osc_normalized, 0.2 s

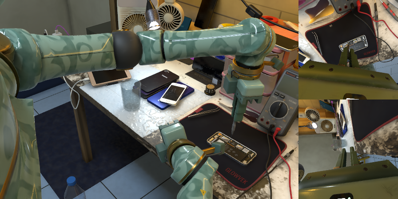R 452 298 58, 12 93 -34, 18 -36 -92, 13. L 634 260 94, 0 0 -100, -23 -97 0, 8. Camera 215 -235 568, 28 77 -57, 94 -34 0

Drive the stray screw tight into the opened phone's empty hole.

[0.000, 0.000, 0.000, 0.000, 0.000, 0.000, 0.76, -0.002, 0.006, 0.001, 0.004, 0.001, 0.656, 0.99]
